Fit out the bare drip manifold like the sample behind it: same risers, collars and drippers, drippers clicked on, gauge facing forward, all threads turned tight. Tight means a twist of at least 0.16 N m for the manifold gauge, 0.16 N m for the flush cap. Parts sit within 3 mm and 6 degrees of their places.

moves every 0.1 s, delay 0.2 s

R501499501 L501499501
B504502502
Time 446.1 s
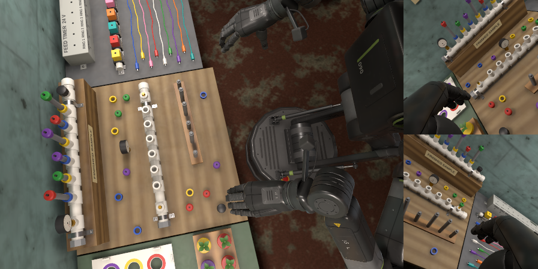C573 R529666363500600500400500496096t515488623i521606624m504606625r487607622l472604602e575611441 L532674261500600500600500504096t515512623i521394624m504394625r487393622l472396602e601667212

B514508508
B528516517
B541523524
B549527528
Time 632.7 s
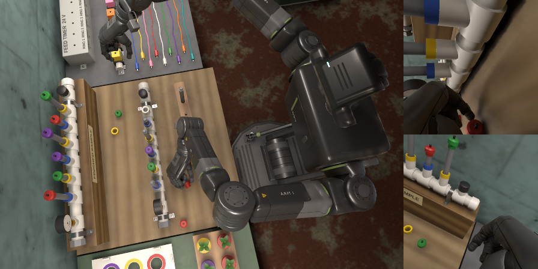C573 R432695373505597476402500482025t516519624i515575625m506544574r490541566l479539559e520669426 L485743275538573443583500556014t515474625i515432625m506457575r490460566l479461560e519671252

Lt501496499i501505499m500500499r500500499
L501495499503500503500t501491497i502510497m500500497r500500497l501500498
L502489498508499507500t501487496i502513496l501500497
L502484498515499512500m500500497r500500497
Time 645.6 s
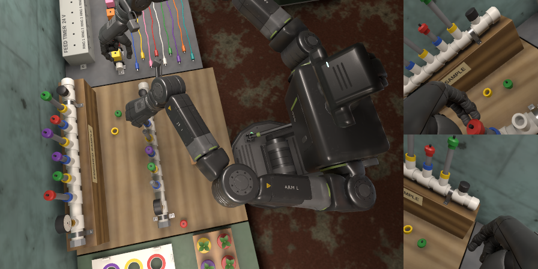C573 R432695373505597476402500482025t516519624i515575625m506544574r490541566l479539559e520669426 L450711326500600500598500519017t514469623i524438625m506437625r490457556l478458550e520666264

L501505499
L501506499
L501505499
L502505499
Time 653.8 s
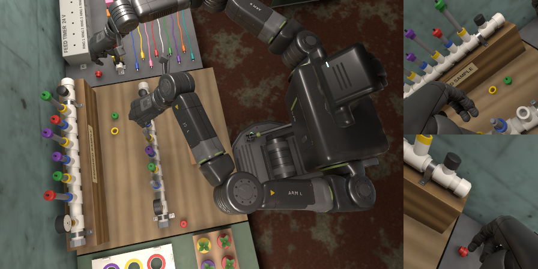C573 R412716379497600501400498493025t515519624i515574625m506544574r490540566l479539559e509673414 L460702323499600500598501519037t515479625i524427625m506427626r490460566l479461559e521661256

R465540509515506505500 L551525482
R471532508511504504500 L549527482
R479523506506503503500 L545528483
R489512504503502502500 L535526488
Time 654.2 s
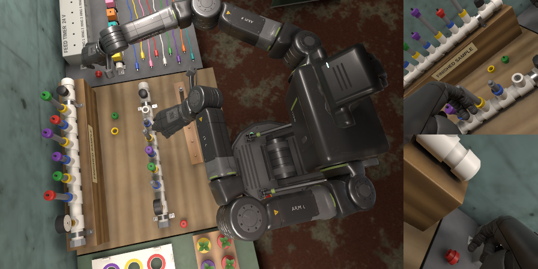C573 R400730383493598518400494499025t515519624i515574625m506544574r490540566l479539559e503677403 L476709317499600500598501519040t515481624i524426625m506425626r490460566l479461559e522661245

L523523493
L511515496
L505507498
hold
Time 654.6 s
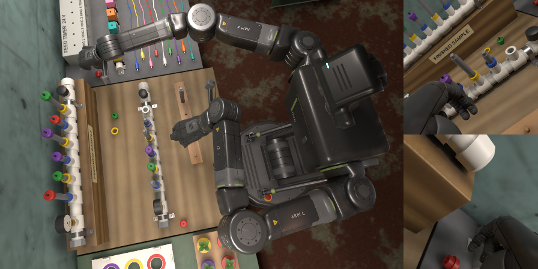C573 R396734384492597522400492501025t515519624i515574625m506544574r490540566l479539559e500682395 L488719312499600500598501519040t515481624i524426625m506425626r490460566l479461559e523666238

hold
hold
R500511498t500501500
R498522498t500505500i500496500m500500499r500500499l500500499
R499525497t500502500i499499500m500500501r499500500l500500501
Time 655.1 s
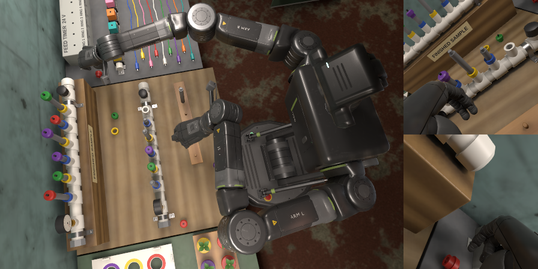C573 R396734384492597522400491501025t515519624i515574625m506544574r490540566l479539559e500682395 L489720312500600500598501519040t515481624i524426625m506425626r490460566l479461559e523667238

R500515498t500505500i499496500m500500501l500500501
R502505499500500500500t500504500i500496500
Rt500504500
Rt500504500i500496500
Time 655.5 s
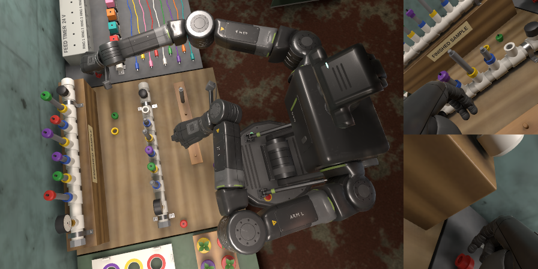C573 R395743384492597522400492501019t515523624i515571625m506543574r490540566l479539560e499687392 L488720312500600500598500519040t515481624i524426625m506425626r490460566l479461559e523667238

Rt500504500i500496500
Rt500504500i500496500
Rt500504500i500496500
Rt500503499i500497499l500500499
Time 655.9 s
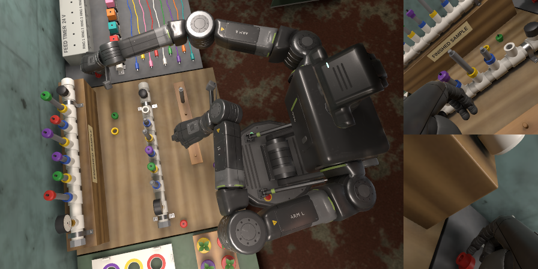C573 R395743384492597522400492501012t515528625i515567625m506543574r490540566l479539560e499687392 L488720312500600500598500519040t515481624i524426625m506425626r490460566l479461559e523667238

Rt501507498i501493498m500500498r500500498l500500498
R502497499t501512496i502488496m500500497r500500497l501500497
R505489499m500500497
R511481497t501512497i502488497m500500497r500500497l501501497e504485514
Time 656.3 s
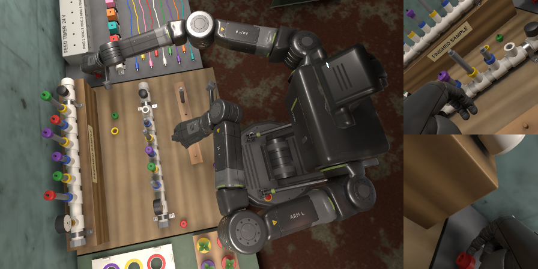C573 R395743384492597522400492501010t515529624i515565625m506543573r490540565l478539559e499687392 L488720312500600500598500519040t515481624i524426625m506425626r490460566l479461559e523667238

R524480494m500500497r500500497e510479530
R537486490m500500497l500500498e514481538
R543493481m500500497r500500497l500500498e516485535
R542495470e510488520
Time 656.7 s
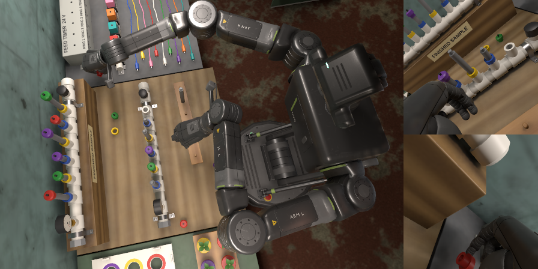C573 R400737382492597522400492501010t515529624i516565625m506544569r490540561l479540555e501682398 L488720312500600500598500519040t515481624i524426625m506425626r490460566l479461559e523667238

R531497456m500500497r500501497l500501498e500493499
R517499448e491497480
R506504452m500500497r500501498l500501498e488501472
R501509465
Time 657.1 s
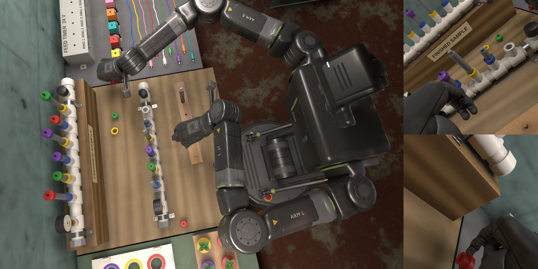C573 R414736370492597522400491501010t515529624i516565625m506544566r490541558l478541553e505677407 L489720312500600500598500519040t515481624i524426625m506425626r490460566l479461559e523667238

R501510483
Rm500501499r500501499
L501499500
R501498499
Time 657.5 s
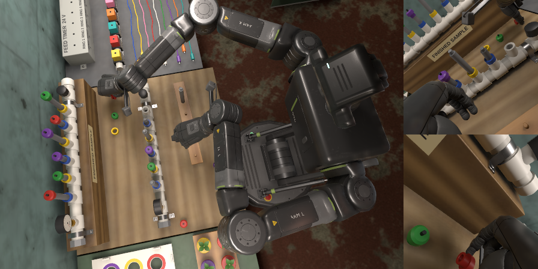C573 R414740359492597522400492501010t515530624i516565625m506544564r490541557l478541552e502678399 L488720312500600500598500519040t515481624i524426625m506425626r490460566l479461559e523667238

Rt502512497r500501499
R501499499
R501501499
R502504499
R502505499
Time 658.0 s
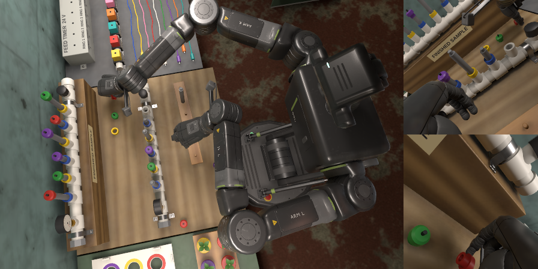C573 R414740359492597522400492501010t516530624i516565625m506545563r490542556l478541551e502678399 L488720312500600500598500519040t515481624i524426625m506425626r490460566l479461559e523667238

R502505500
R501505500
R501504500
R501502499
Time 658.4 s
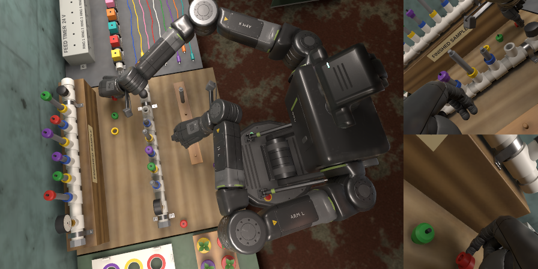C573 R414742359492597522400492501010t516530624i516565625m506545563r490543556l478541551e501679399 L488720312500600500598500519040t515481624i524426625m506425626r490460566l479461559e523667238

hold
hold
Rt501508498i501492498
R501499499t500502500i500498500
Rt500499500i500501500
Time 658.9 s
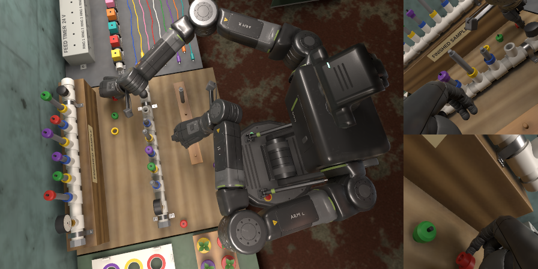C573 R414743359492597522400492501010t516529624i516565625m506545563r490543556l478541551e501680399 L488720312500600500598500519040t515481624i524426625m506425626r490460566l479461559e523667238

Rt500499500i500501500
Rt500498500i500502500
R502498500t500498500i500502500
Rt500492500i500507500m500499503r500499502l500500502
Rt500491500i500507500m500500506r500497503l500499504
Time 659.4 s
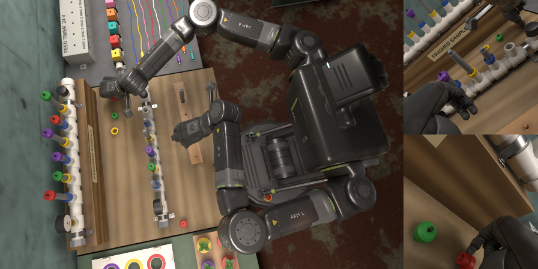C573 R414743358492597522400492501013t515528624i516567625m506545563r490543556l478541551e501680398 L488720312500600500598500519040t515481624i524426625m506425626r490460566l479461559e523667238

R501498499t500493500m500499507r500498506l500499503
R501493499m500500506r500499504l501498504
R501483499i499501500m500500505r500500503
R501474499r500500502l501499504
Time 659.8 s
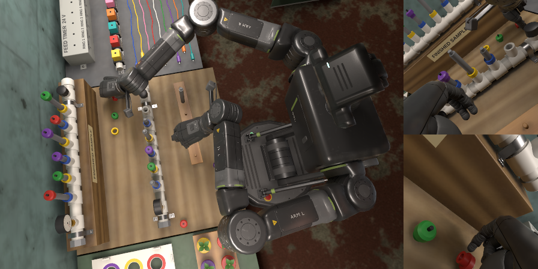C573 R414743359492597522400492501025t515519624i516575625m506544570r490540561l478540555e501680399 L488720312500600500598500519040t515481624i524426625m506425626r490460566l479461559e523667238

R501472500m500500502r500500502l500500502
R501478500r500500502l500500502
Rr500500502
R501495499r500500502
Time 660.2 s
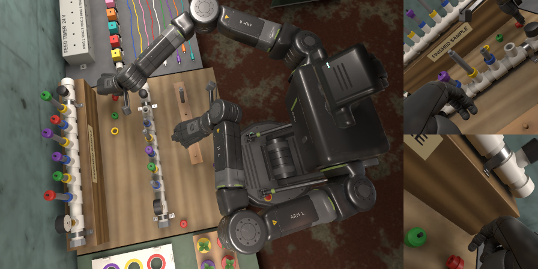C573 R414735359492597522400492501026t515518624i515575625m506544574r490540564l478539559e502676400 L488720312500600500598501519040t515481624i524426625m506425626r490460566l479461559e523667238

hold
hold
R501499502488499499500t500501500i500499500e504502512
R500499504476499498500
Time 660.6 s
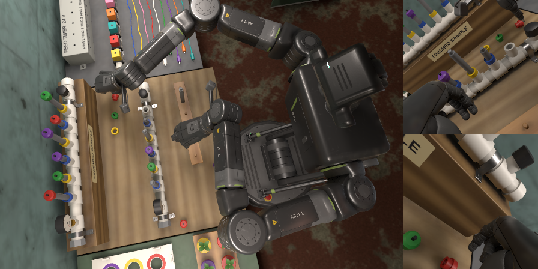C573 R414733359492597522400492501026t515518624i515575625m506544574r490540566l478539559e502676400 L488720312500600500598500519040t515481624i524426625m506425626r490460566l479461559e523667238

R500499507468499498500
R501500506467498498500
R501500505468498498500
R500501505468498497500
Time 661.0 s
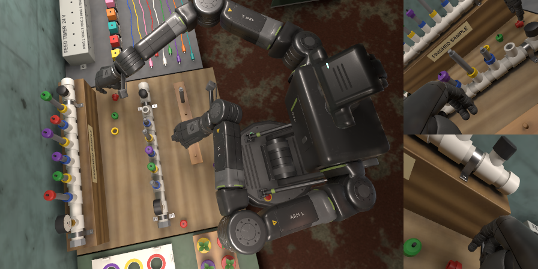C573 R414733359494600493400494502025t515519624i515575625m506544574r490540566l478539559e505678407 L488720312500600500598500519040t515481624i524426625m506425626r490460566l479461559e523667238

R500501504468499497500
R500502504468499498500
R500502504468499498500
R500503504471499498500
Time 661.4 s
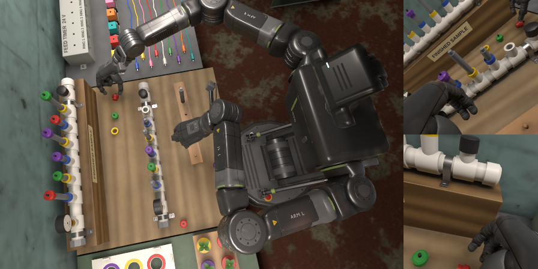C573 R414734359498588453400499501025t515519624i515575625m506544574r490540566l478539559e510687416 L488720312500600500598500519040t515481624i524426625m506425626r490460566l479461559e523667238

R500501503481499499500e503519500
R501499500491499500500
hold
hold
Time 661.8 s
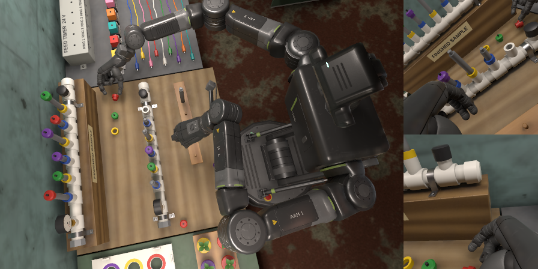C573 R413734360500568427400500500025t515519624i515575625m506544574r490540566l478539559e513698419 L488720312500600500598500519040t515481624i524426625m506425626r490460566l479461559e523667238

hold
R502514500t500502500i500498500
R502526500t500506499i501493499m500500499r500500499l500500499
R503528500t500505500i500495500m500500501r500500501l501500500
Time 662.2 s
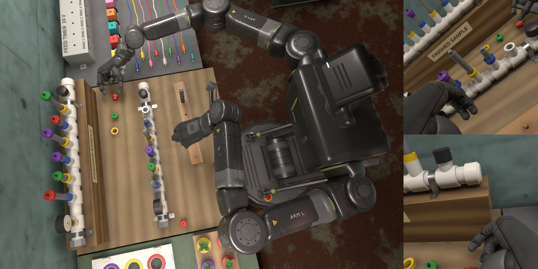C573 R414734360500568426400500500025t515519624i515575625m506544574r490540566l478539559e513698419 L488720312500600500598500519040t515481624i524426625m506425626r490460566l479461559e523667238

R501515499t500504500i500495500
R501505499t500503500i500497500r500500501l500500501
Rt500503500i500495500
Rt500504500i500495500
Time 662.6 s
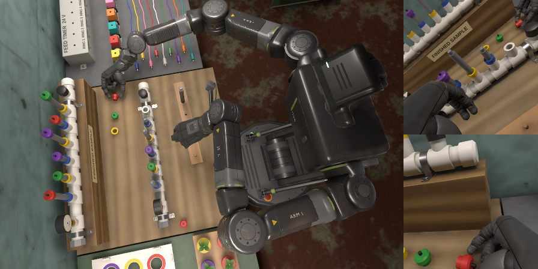C573 R414743360501568426400500499017t515524624i515569625m506543574r490540566l479539559e513702417 L488720312500600500598500519040t515481624i524426625m506425626r490460566l479461559e523667238

Ri500496500
Rt500499500i500499500
Rt500504499i501495499m500500499r500500499l501500499
Rt500509498i501490497m500500497r500500497l501500497
